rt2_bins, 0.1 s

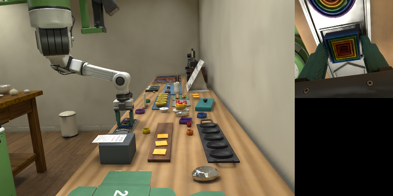R 493 303 29, 0 0 -100, 100 0 0, 58. Base. Camera 779 -837 386, -14 97 -20, 99 13 -6

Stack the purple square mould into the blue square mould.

0 138 131 135 128 128 126 59 128 128 128
